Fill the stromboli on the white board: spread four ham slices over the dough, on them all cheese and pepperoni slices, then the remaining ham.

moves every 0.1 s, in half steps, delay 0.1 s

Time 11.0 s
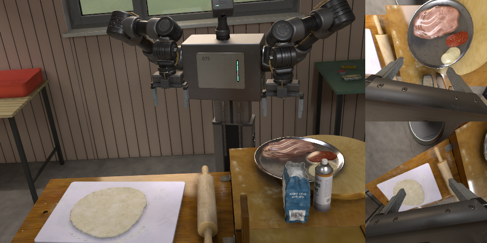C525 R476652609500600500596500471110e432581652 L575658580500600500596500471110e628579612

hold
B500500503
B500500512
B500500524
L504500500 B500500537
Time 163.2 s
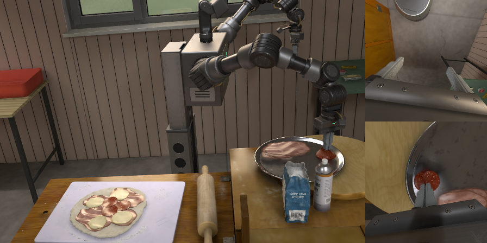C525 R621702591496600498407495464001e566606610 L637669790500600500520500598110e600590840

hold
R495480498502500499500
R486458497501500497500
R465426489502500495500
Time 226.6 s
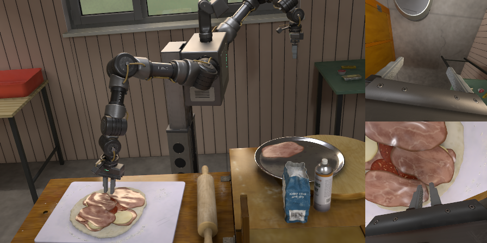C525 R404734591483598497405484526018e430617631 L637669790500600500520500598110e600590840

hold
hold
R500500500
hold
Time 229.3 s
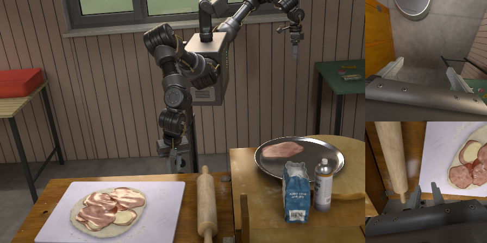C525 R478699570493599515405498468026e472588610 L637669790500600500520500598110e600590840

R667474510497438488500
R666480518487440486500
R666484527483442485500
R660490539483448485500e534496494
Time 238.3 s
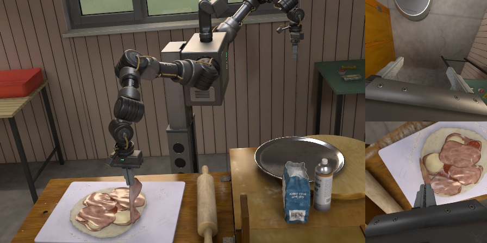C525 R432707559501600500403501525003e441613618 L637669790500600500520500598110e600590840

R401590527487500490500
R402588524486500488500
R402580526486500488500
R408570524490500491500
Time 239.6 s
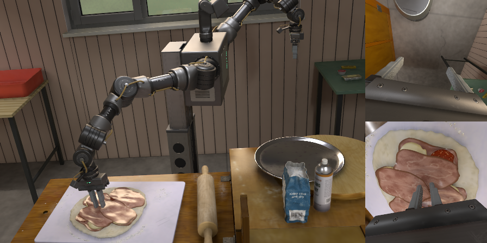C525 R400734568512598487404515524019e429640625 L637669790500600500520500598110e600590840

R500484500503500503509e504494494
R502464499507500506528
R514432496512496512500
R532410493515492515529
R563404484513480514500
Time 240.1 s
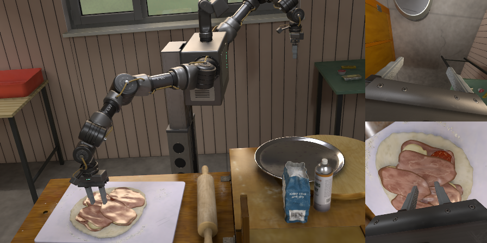C525 R400727568508599491403510524046e430635623 L637669790500600500520500598110e601590840

R588412478511468511514
R610422473507460506500
R619428469504458505512
R623432467503468501500
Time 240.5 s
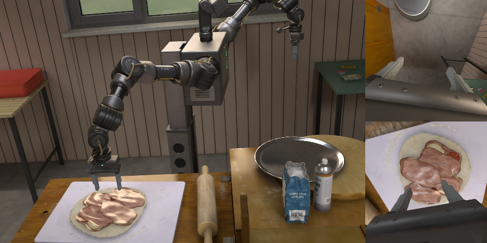C525 R415710564500600499400501507074e437617620 L637669790500600500520500598110e601590840

R623432467502480499510
R619434469e539460485
R609440471499498498504e536468487
R584454477
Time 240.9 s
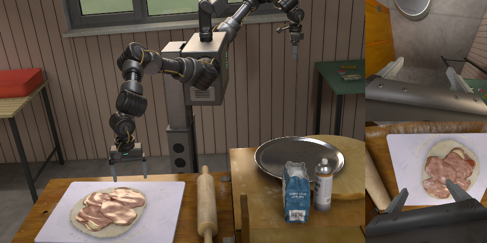C525 R438697558499600500400499491096e446605617 L637669790500600500520500598110e601590840

R557470485
R527486493
hold
hold
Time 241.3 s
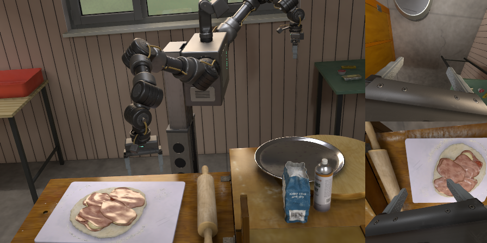C525 R451690554499600500400499491100e451602615 L637669790500600500520500598110e600590840

hold
hold
hold
hold
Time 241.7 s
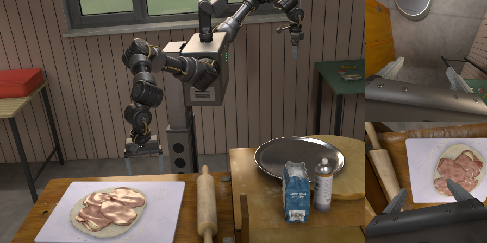C525 R451690554500600500400500491100e451602615 L637669790500600500520500598110e600590840

hold
hold
hold
hold
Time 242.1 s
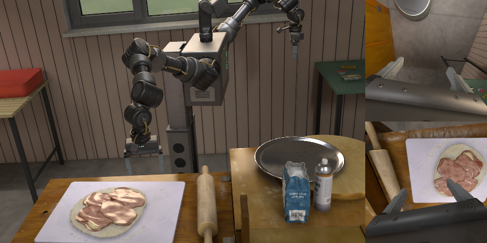C525 R451690554500600500400500491100e451602615 L637669790500600500520500598110e600590840

hold
hold
hold
hold
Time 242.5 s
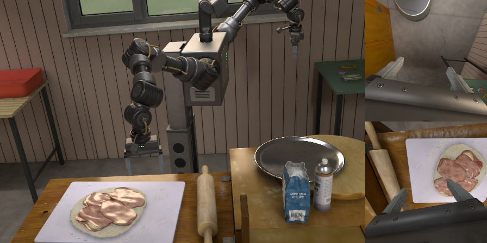C525 R451690554500600500400500491100e450602615 L637669790500600500520500598110e600590840

done
